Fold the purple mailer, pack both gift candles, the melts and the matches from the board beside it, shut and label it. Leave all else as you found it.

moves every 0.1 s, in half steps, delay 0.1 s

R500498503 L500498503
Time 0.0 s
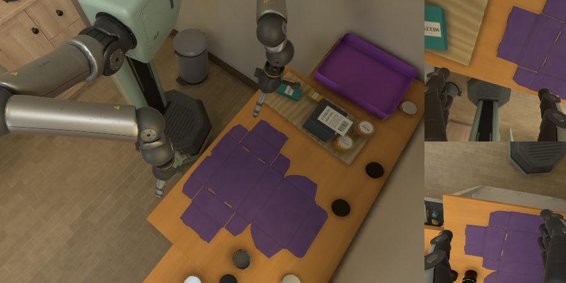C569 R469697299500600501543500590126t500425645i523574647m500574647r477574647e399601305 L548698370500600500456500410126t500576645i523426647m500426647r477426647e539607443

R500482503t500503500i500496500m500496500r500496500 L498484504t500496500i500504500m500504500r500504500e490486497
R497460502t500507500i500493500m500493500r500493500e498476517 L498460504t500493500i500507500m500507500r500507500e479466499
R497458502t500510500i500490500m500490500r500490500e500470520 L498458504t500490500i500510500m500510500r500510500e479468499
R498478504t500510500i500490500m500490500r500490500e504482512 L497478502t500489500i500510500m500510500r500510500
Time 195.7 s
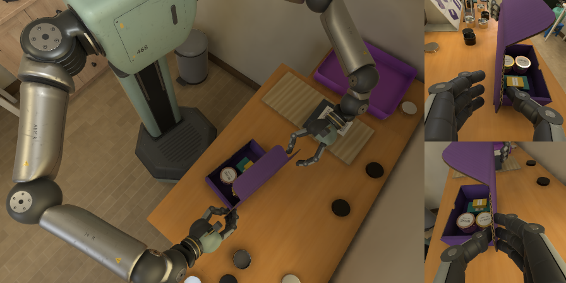C569 R514698268562554557567500426000t500491644i523505646m500506646r477507646e406637271 L570696313435555447437500577031t500525645i523477647m500476647r477477647e583633420

Rt500519490i500487494r500490496 Li500506500m500505500
Lt500495500i500506500m500505500r500506500
Lt500495500i500506500m500505500r500506500
Li500506500m500505500r500506500
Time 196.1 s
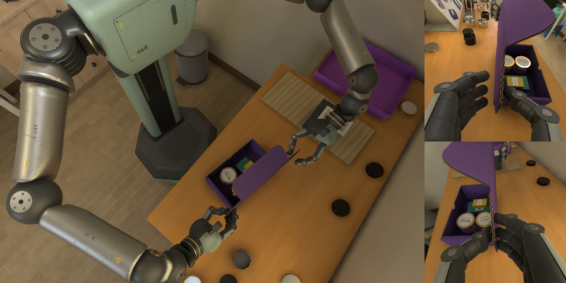C569 R514698268562554557567500426000t500491644i523505647m500506646r477507646e406637271 L570696313435555447437500577021t500520645i523483647m500482647r477483647e583633420

Lt500496500i500506500m500505500r500506500
Lt500496500i500506500m500505500r500506500
Lt500496500i500506500m500505500r500506500
Lt500501500i500506500m500505500r500506500
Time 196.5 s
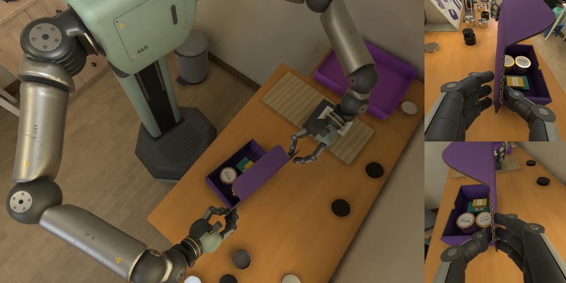C569 R514698268562555556567500426000t500491644i523505647m500506646r477507646e406637271 L570696313435555447437500577011t500516645i523490647m500488647r477490647e583633420

Rm500492497 Lt500501500i500505500m500505500r500505500
Lm500505500r500503499
Lt500498499i500502499m500501499r500502499
Lt500491497i500504498m500503498r500505498
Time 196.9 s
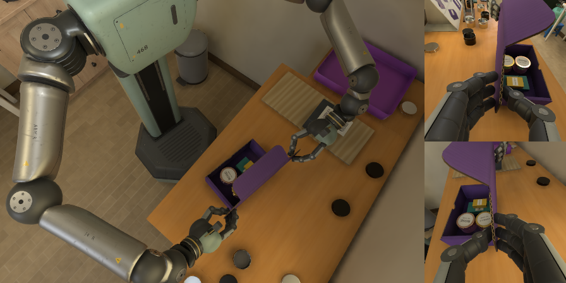C569 R514698268562555556567500426000t500491644i523505647m500506646r477507646e406637271 L570696313435555447437500577006t500516645i523495647m500493647r477495647e583633420

R498498504499504498500 L497500505500494500500t500497500i500501500m500503500r500501500
R496498508500514500500 L493500511500478500500t500496499i500502499m500502500r500502499
R494498512500520500500 L490500516500466500500t500490495i500506497m500505498r500507496e502522577
R493498513500522500500 L490498516499462498500t500482491i500510495m500508495r500512494
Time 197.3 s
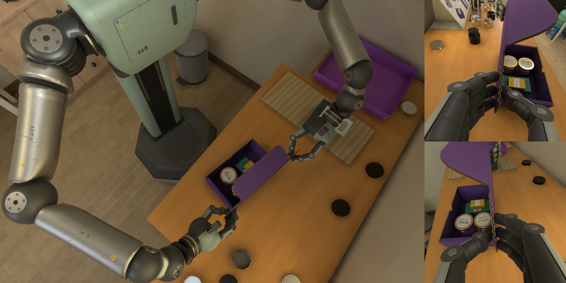C569 R513698269566555552562500422000t500491644i523505647m500506646r477507646e402638271 L570696314441555441429500570001t500514645i523497646m500495646r477495647e584635426

R494498512500526500500 L490498513499464498500m500508496
R496498511500532500500 L487498510498464501500t500483492r500513494
R493498513499536498500 L485498510498462501500
R492498516500536497500 L480498510500462500500
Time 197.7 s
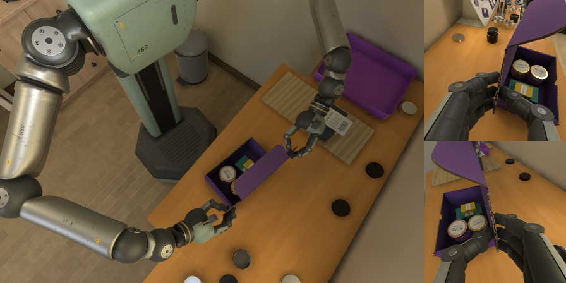C569 R513698270575555537544500410000t500491644i523505646m500506646r477507646e390642274 L568696316460555427412500548000t500512643i523499645m500497645r477496646e583638442

R492498519502538499500 L478498507500462500500
R493498521502538499500t500518491i500488495m500491496r500488494 L477498506498464501500
R497498522502536499500 L475498504498464501500
R501498524502536499500e480506510 L476498501498464501500
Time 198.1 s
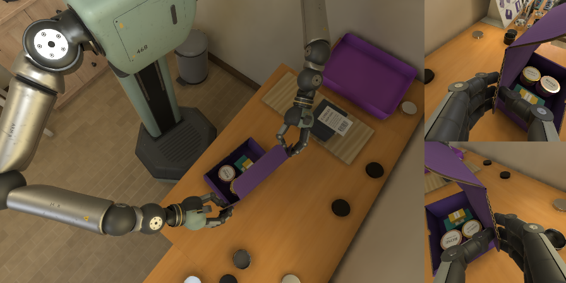C569 R511698273582555514517500401000t500492644i523505647m500507646r477509647e378645278 L565696318482555418402500521000t500512643i523498646m500496645r477495646e581640451

R503498526499536498500e488506507 L476500499498464501500
R505498526500536497500 L475500497500464500500
R505498526502536499500 L472500497500464500500e500520477
R507498525502536499500 L471500492498464501500t500485493i500511495r500513494e493540472
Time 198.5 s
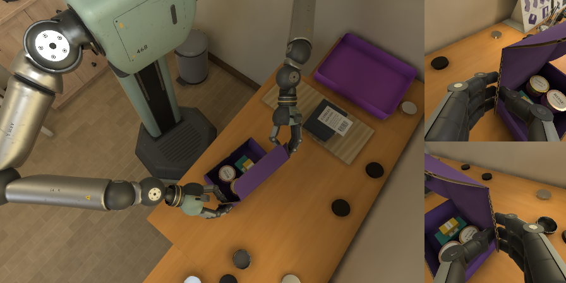C569 R510698276583555491489500401000t500492644i523505647m500507646r477508646e374646281 L562696319506555417400500493000t500512643i523497646m500496645r477496646e580643452

R509500524500536500500 L473500491498464501500e479572470
R511500524499536498500 L473500491500464500500e471588467
R511500524499536498500t500517491i500486492 L471500489499466498500e467584457
R514500525502536499500 L472500487499466498500i500513494r500511495e466578450
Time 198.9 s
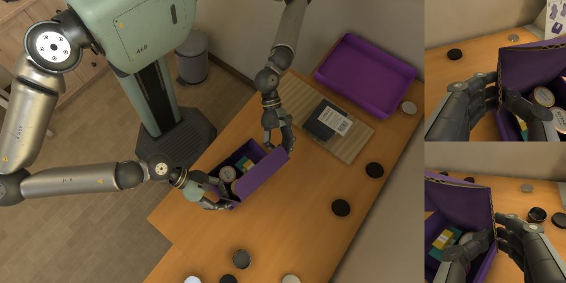C569 R511698280577555468462500407000t500492644i523506648m500507646r477507646e377652281 L559695318528555421406500466000t500512644i523496647m500496645r477498646e576655447

R516500523500536500500e554562514 L476500489500472500500e470560452
R519498521499536498500e560566519 L484500492502486499500e484532470
R516500520500528500500i500484492r500490496e555546512
R510502515500514500500e537522504
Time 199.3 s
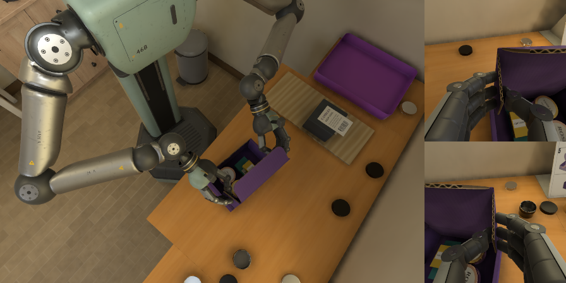C569 R514697283566554449438501421000t500492644i523507647m500507646r477506645e387663284 L556696316542555428414500450000t500512644i523495647m500496645r477498646e571666440

Re516506500 Lt500484492i500515493r500509496
Rr500492497
R504500505
hold
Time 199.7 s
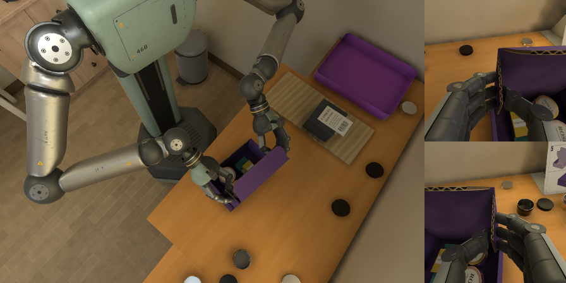C569 R514698284564555446435501424000t500491644i523507647m500507646r477506645e391666284 L556696317542555428414500450000t500512644i523496647m500496645r477498646e571666440

hold
R503500500498482501500t500510495i500490496m500495497r500495498 L498500497500520500500t500491496i500508496m500504498r500505497e492508522
R498500494498466501500t500501500i500499500m500499500r500499500e450516527 L504500499500534500500t500499500i500501500m500501500r500501500e492504545
R491500492498458501500t500499500i500499500m500501500r500501500e445504520 L508500504500540500500t500501500i500501500m500499500r500499500
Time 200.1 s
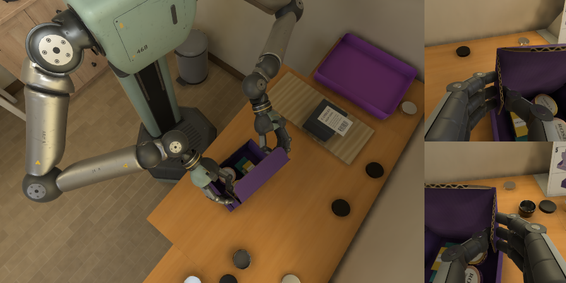C569 R514697283567555450440500420000t500491644i523509647m500507646r477506645e389667286 L557695316536555424410500456000t500513644i523495647m500496645r477498646e570667442

R491500492498458501500i500500499r500502500 L509502505500540500500i500500499r500499500
R493502488498460501500t500500499m500501500r500502500 L514502505500540500500t500501499i500500499m500499499r500499500
R493500485500462500500t500499499i500499499r500502500 L515500506500540500500i500500499r500498500
R492500486500462500500t500496499i500502499m500504499r500505500 L516500508500538500500t500504500i500497500m500495500r500495500
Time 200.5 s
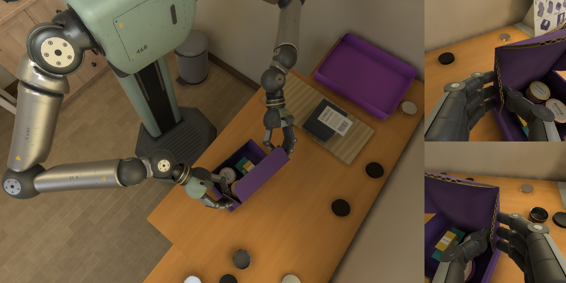C569 R512698281579554472466500406002t500489645i523511648m500509646r477507646e378663287 L559696317514554417401500484002t500514644i523492647m500494645r477497646e572661451

R486498485500462500500t500491500i500508499m500509500r500509501 L519498511500538500500t500509500i500489499m500487500r500488500
R468492482499462498500t500488501i500512499m500512500r500512501 L525492526498538501500t500512501i500483499m500484501r500483500
R453486479498464494500t500487501i500513499m500512501r500513501 L533486543494536502500t500514501i500484500m500485502r500483501
R452486474500464490500t500489500i500510500m500510500r500511500 L537484544491536502500m500489502r500487501
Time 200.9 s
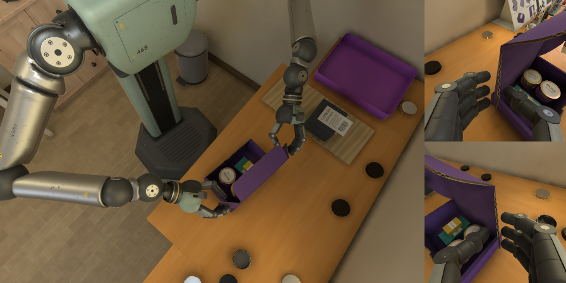C569 R508697277584553494494500400020t500481645i523519646m500518646r477517646e372655286 L564695321490553416401500512023t500523644i523481646m500482646r477484646e574653456

R460488468500464490500t500493500i500505500 L537488534490536503500t500506500
R478494459501464492500r500504500 L543494512490536503500t500502500m500497500r500496500
R499498457503464490500m500502500 L544498491491536505500t500499500
R519500462504464489500 L533502474489536506500t500498500
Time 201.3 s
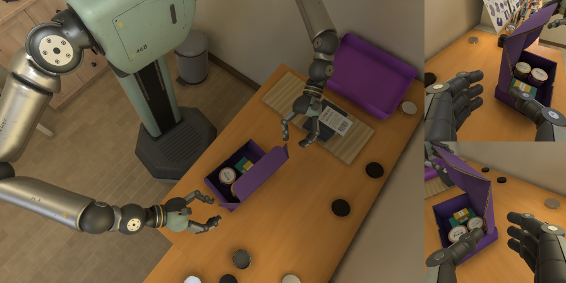C569 R501695270586547518520500402036t500472645i523526646m500526646r477526646e367649285 L572693326467547418407500538038t500530645i523474647m500474647r477474647e575648460

R533500474504464489500 L516500462489534506500
R539498488503464490500 L501498459492536506500
R538496500503466490500 L492494461494534505500
R531492514502468493500 L482490471492532503500
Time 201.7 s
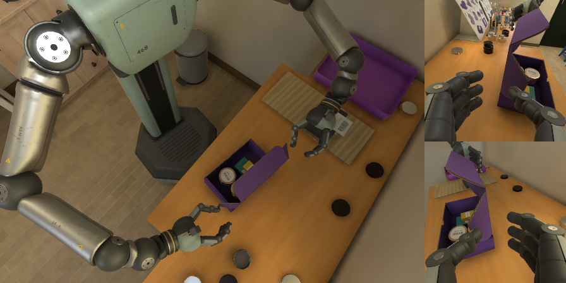C569 R508695265582539542546500411037t500472645i523526646m500526646r477526646e383652279 L575693318444539427421500561037t500529645i523474647m500474647r477474647e579651442

R524490524502470493500 L474490483492530503500
R515490532499476493500 L467490493493524501500
R509494534497484492500 L466494499493516498500
R501498537495492494500e502498499 L465498507492508496500
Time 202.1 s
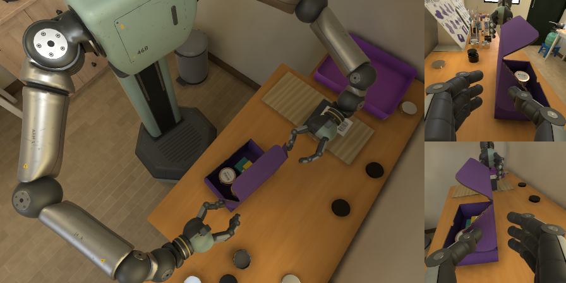C569 R513694270574535558562498422037t500472645i523526646m500526646r477526646e398650275 L570692314430535438435502576037t500528645i523474647m500474647r477474647e580647426

R500500538492496493500 L462500510492502493500
R500502538491500495500 L461502508492500493500
R504502538492502493500t500499500 L462502504492500493500
R508504537491500492500 L463504498491500495500
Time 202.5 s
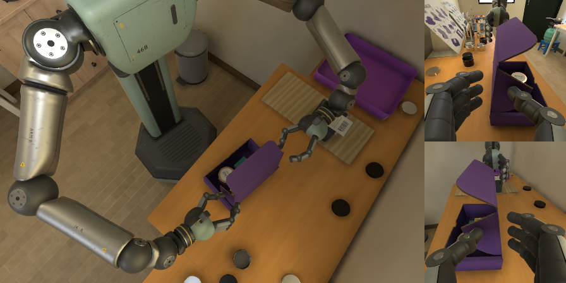C569 R513694278574534558564490424036t500473645i523526646m500526646r477526646e395651276 L562692316430534438437510577036t500528645i523474647m500474647r477474647e580650430

R511506537490500490500 L463506496489500493500
R513506536487500490500 L463506496487500490500t500501501e495512517
R512506531487500490500t500498501 L466506496487500490500e497506515
R506502521 L478504497492500493500t500501501e497506505
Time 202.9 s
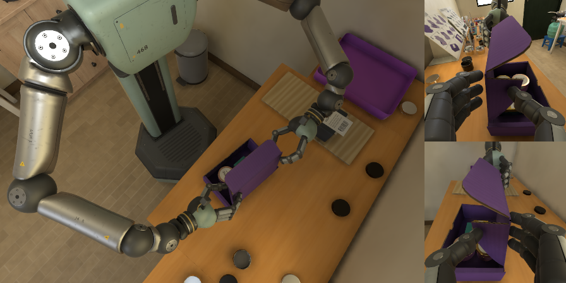C569 R516695285576534555563479426037t500472645i523527646m500527646r477526646e391654278 L555693315432534435438520576036t500528645i523474647m500474647r477474647e578653434

L492500499
R500498503499502498500
Ri500498500
R500500503500500500500
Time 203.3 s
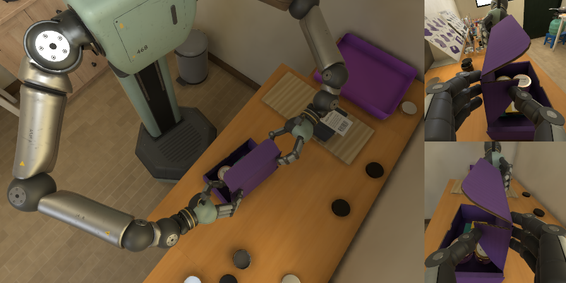C569 R516696286577533554562476426039t500471645i523528647m500527646r477526646e390655279 L553694314432534435439523576037t500529645i523474647m500474647r477474647e578653435

hold
Rt500501500i500497500
R498500504i500499500m500499500r500499500 L497498502t500497500i500502500m500502500r500502500
R491502512498500497500m500496500r500495500 L484500505496500498500t500494500i500505500m500505500r500505500
R484504522495500497500 L472502507493500495500
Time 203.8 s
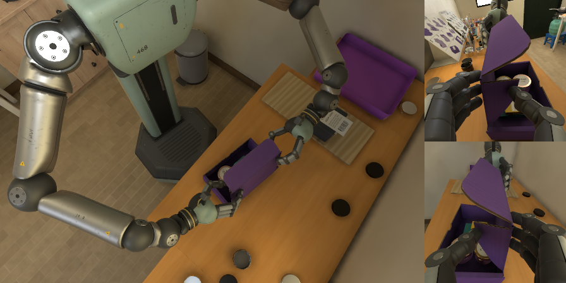C569 R516696286577533554563477426039t500471645i523528647m500527646r477526646e390655279 L553694314432534435439523575036t500528645i523473647m500474647r477474647e578654435

R487504525493500495500m500501500r500499500 L472504509492500493500t500499500i500500499m500501500r500505500
R493502521491500492500t500511497i500495499m500497499r500497499 L479504509492500493500i500498500r500505500
R498506517488500491500t500521493i500490497m500492497r500492497 L482508506489500493500r500502500
R501508517488500491500t500517495m500491498 L481508505488500491500t500488496i500506499m500506498r500505498
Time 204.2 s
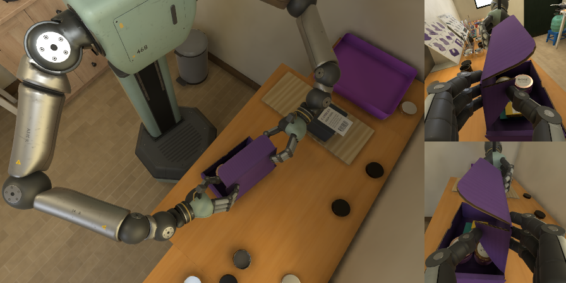C569 R514697290578533553562471427036t500473645i523527647m500526646r477524647e386656280 L548695316434533433440530574031t500525645i523475646m500476647r477478647e577655439

R499510521490500490500t500514495i500489497m500490498r500491498 L479510506488500491500t500478492i500512497m500512497r500509497
R496512524487500487500t500509497i500489498m500490498r500491498 L481510508487500490500t500472488i500516495m500515495r500513495
R494512522486500488500t500508497i500489498m500490498r500491498 L479512509486500488500t500479490i500512496m500513496r500513495
R496510518484500490500t500508498m500492498r500491498 L481512508486500488500t500486494i500511497m500512496r500514495
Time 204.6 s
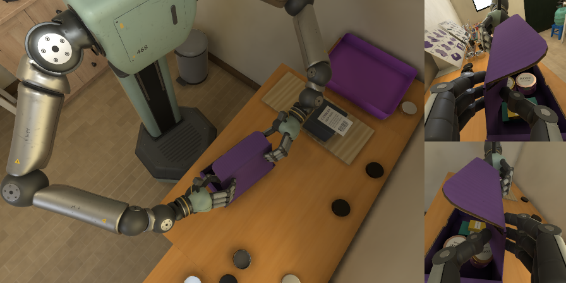C569 R514699294581531550559459430013t500487641i523518644m500517644r477516644e383658282 L545697317436531430442540571010t500512641i523483644m500484645r477484645e576657443

R496512518483500488500t500509498m500493499r500492499 L481514508483500488500t500491497i500507499m500510498r500512497
R496516518483500485500t500509498i500495500m500494499r500492499 L482516506483500488500
R496518518483500485500t500509497i500494499m500493499r500492498 L479518506485500487500i500507499m500510498r500511497
R499518518485500487500t500510497i500492499m500491498r500490497 L478520502485500487500t500489496i500507498m500510497r500512496
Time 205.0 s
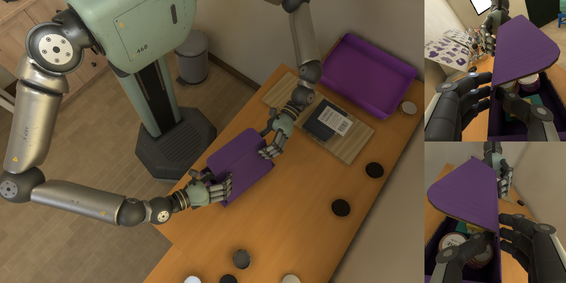C569 R513701297584529546554445436004t500491640i523513644m500512644r477512644e379659284 L542699319439528426446554565001t500507640i523488644m500488644r477488644e574658447

R501518517486500488500t500511496i500491498m500490497r500489496 L480520500485502487500i500507498
R502518516486500488500t500512496r500488496 L479520499486502488500t500486494m500509497r500510497
R504520518486498488500t500513494m500490496r500487495 L477522500487502490500
R502522519489498489500t500516492i500492497m500491497r500490497 L478522502487502490500
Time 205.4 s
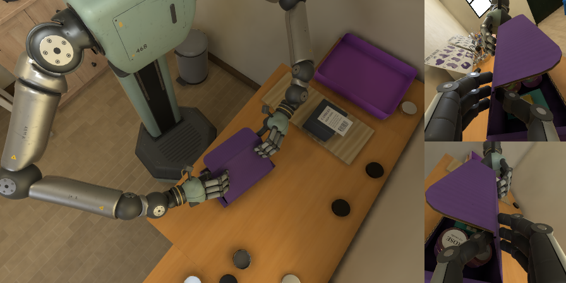C569 R511704299587526542548433443003t500491641i523511644m500511644r477512645e376660286 L541702321442526422453567557001t500507640i523489644m500488645r477487645e573660450

R502520519489498489500 L478522502488502491500
R504520518490500490500 L479520499489502493500
R505518516491500492500 L480518498491502495500
R505516513493498495500 L482516496493502495500
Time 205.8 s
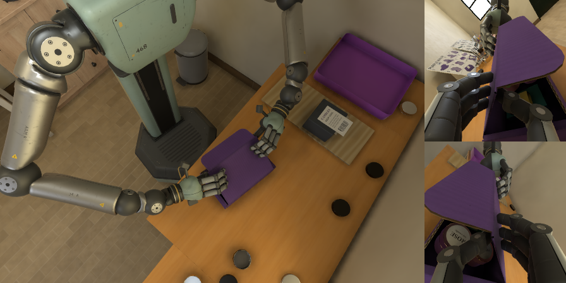C569 R509708301589523540541424450003t500491641i523510644m500511645r477513645e374662288 L539706322444522420459576550001t500507640i523489644m500488645r477486645e571661453

R507510512498498497500 L484510492496502498500
L485506491
hold
hold
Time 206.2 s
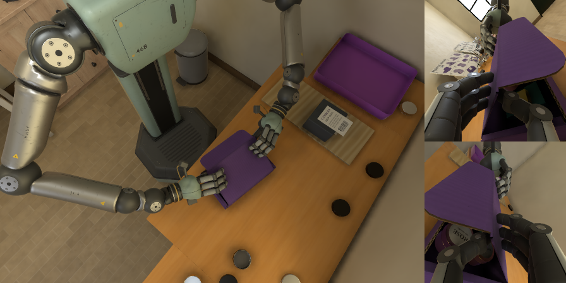C569 R509710301590521539539420453003t500491641i523510644m500512645r477514646e374663289 L539708323445521419461579547001t500507640i523490644m500488645r477485645e571662453

R510500510504498502500t500508497i500497499m500495499r500493498 L488500491t500493497i500503499m500505499r500506498
R511498507505498503500t500500499i500499500m500499500r500499500 L488498491505500503500t500501500i500501500m500501500r500501500
R511494504507498505500t500499500i500501500m500501500r500501500 L493494491507500505500i500499500m500499500r500499500
R508488501508498504500 L498490491508502507500t500501500
R501484492509498505500t500499500i500501500m500501500 L509484495508502507500i500499500m500499500
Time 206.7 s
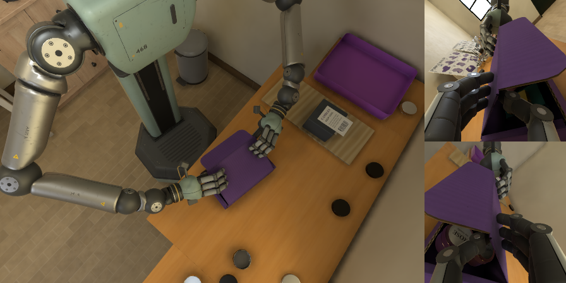C569 R510709301589522539540422452006t500490641i523510644m500513645r477515646e374663289 L538707322445522419460578548004t500509640i523489644m500487645r477484646e571662453

R495482484509500508500i500501500r500501500e503482488 L518482504508500507500t500501500i500499500r500499500
R486482475509500508500t500496500i500504500m500504500r500504500 L529482511509500505500t500503500i500496500m500497500r500496500
R477482470508500507500 L535484516511500507500t500503500m500497500r500497500
R470484465508500507500m500503499r500502500 L539484520509500508500m500497499
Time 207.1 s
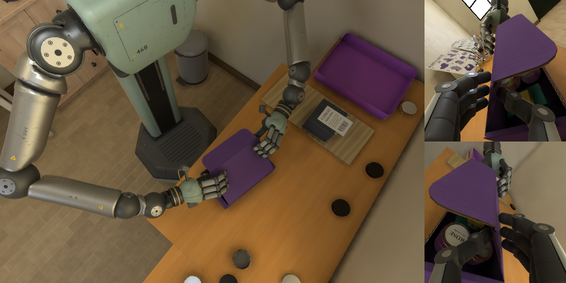C569 R509706298588524541544428447011t500487642i523514645m500515645r477516646e374660287 L542704322443524421457573553009t500511641i523485645m500484646r477482646e572660453

R468486462508500507500i500500499 L545486525508500507500t500501499i500500499r500501500
R457486455508500507500m500499500 L554488534508500507500i500501499m500500499
R446486451509500508500t500499501i500501500m500500501r500501500 L561488536509500508500t500499500i500502499m500501500
R442476462508506517500t500497501i500502501m500501501 L556492517519498511500t500504502i500499501m500500501r500499500
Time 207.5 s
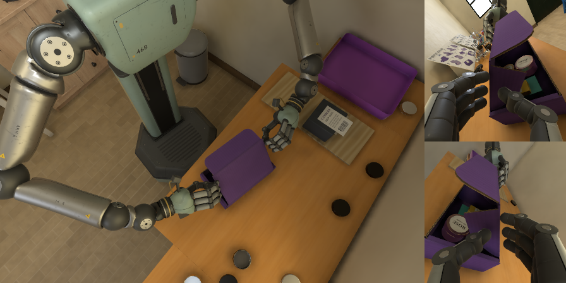C569 R502703289587526543548433443015t500485641i523516645m500517645r477519646e370655286 L552702328442526423453566558014t500513640i523483644m500482645r477481646e574655456

R446460474504512525500t500495502i500503501m500502501 L551498493528498513500t500506504i500498502m500499502r500498501e518484461
R460444491503514530500t500495502i500503501m500503501r500501500 L546502481534496517500t500508503i500496502m500498501e520488444
R481430505503514530500t500495502i500503501 L546502477534496517500t500506503m500498501e516488439
R502416522502512532500i500502501r500501501 L545504473534496514500t500505501i500498501r500499500
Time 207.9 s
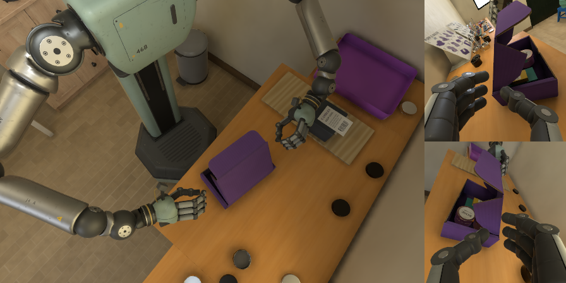C569 R491696282584538538554445436020t500481643i523519645m500519646r477520646e362643286 L564701328440533427445550568019t500517643i523482646m500481646r477480646e577651450

R520408532502512532500 L543504467535496513500t500503501
R536414543501512530500t500498501 L531506453536496510500
R547430550499512528500e578502457 L520506438535496506500
R560460554499508524500e600510452 L508510423537496502500
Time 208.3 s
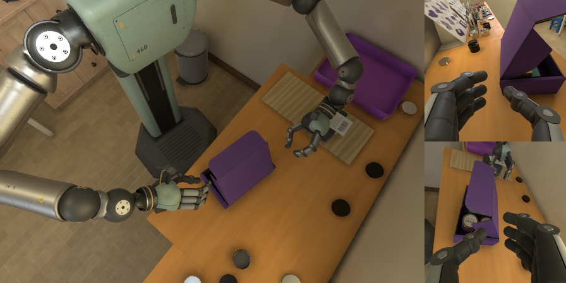C569 R494678288576557530559458431024t500478644i523520646m500520646r477521647e365637283 L573703320438545435439524575024t500522645i523479646m500480647r477479646e580648432

R572484560498506520500 L498512410536496500500
R578500564498506517500 L478518408529498498500
R580504567498504514500 L457522412523498497500
R579504565498504514500 L438528424513498497500
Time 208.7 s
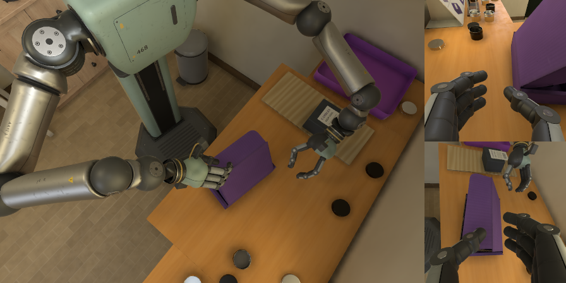C569 R509673300568569525561467428025t500477645i523521646m500520646r477521647e388640274 L572706302438558447437504578024t500522645i523479647m500480647r477479646e577642403

R571504561497504512500 L425530434t500501500
R545502541496502508500 L421534438
L421532438
L417532436
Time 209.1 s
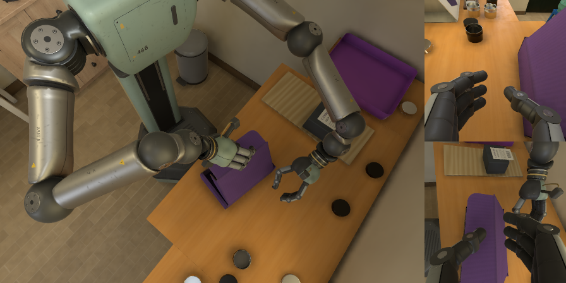C569 R524675312562575522562470427025t500477645i523521646m500520646r477521647e413641272 L558714286439562450437500578025t500522645i523479647m500480647r477479646e568645387

R494500499 L420530440
L452516464
L484504492
L502498506
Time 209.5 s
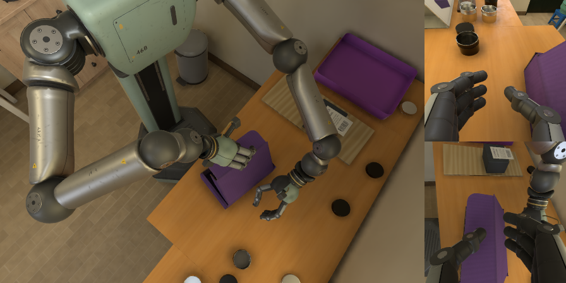C569 R523675311562575522562470427025t500477645i523521646m500520646r477521647e413641272 L543720273439562451437500578025t500523645i523479647m500480647r477479646e558648376

hold
hold
hold
L495498504
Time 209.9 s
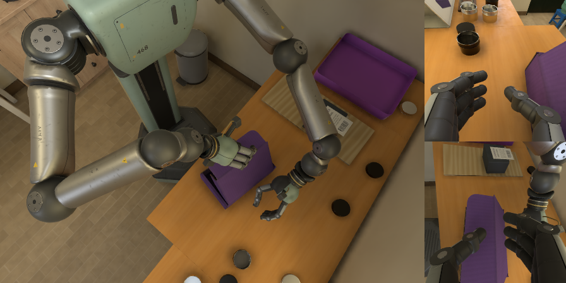C569 R524675312562575522562470427025t500477645i523521646m500520646r477521647e413641272 L543720274439562450437500577025t500523645i523479647m500480647r477479646e558649376

hold
hold
L498496507
hold
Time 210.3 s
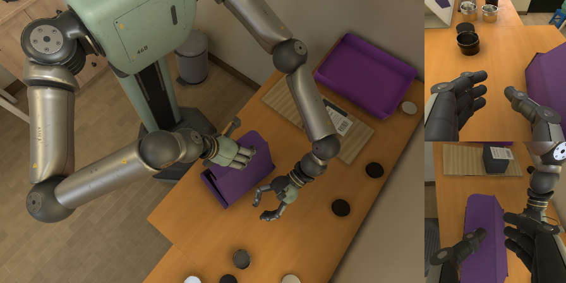C569 R524675312562575522562470427025t500477645i523521646m500520646r477521647e413641272 L543720274439562450437500577025t500523645i523479647m500480647r477479646e558649376

hold
R497508502500502500500t500497500i500504500m500504500r500504499 L491508502
R494516502t500493500i500507500m500508500r500507499 L484520500500502500500
R494520502500504500500t500491500i500509500m500509500r500509500 L480524500
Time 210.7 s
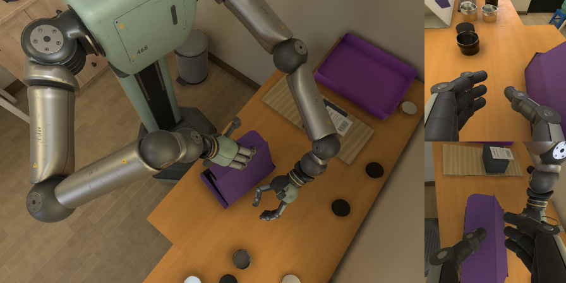C569 R523675312562575522561470427026t500477645i523521646m500521646r477521647e413641272 L543720274439562450437500577025t500523645i523479647m500480647r477479646e558649377

R494520502 L482522499
R494522502500502500500 L483524501
R492522503500502500500 L483522501500502500500e478502484
R492522509499502498500 L490512503e484498490
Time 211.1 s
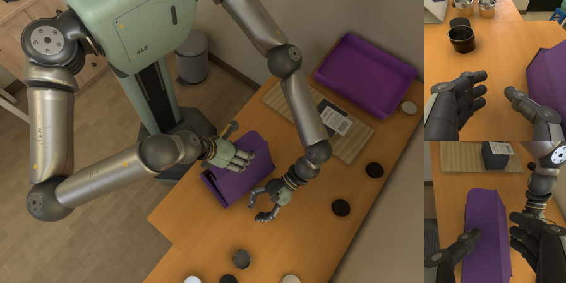C569 R522680312562575520560471426043t500469645i523530646m500529646r477529647e410644273 L539726273439562451437500578025t500523645i523479647m500480647r477479646e554651373

R490524513496502498500 Le489498493
R491526515495500497500
R491526515495500497500e484514505 L497498505
R490524513495500497500e484512505
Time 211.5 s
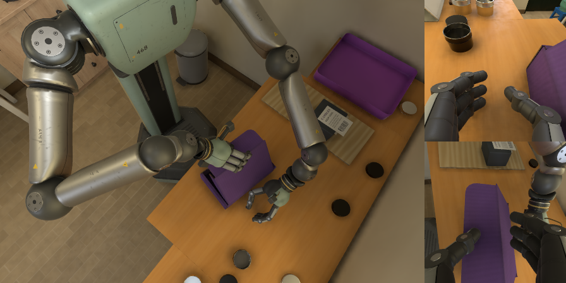C569 R520686313564575518559468426044t500468645i523530646m500530646r477530647e408648274 L538728273438562451438500579025t500523645i523479647m500480647r477479646e553651372

R490524516493500495500e482516506
R490526516493500495500
R490526516492500493500
R490526513492500493500
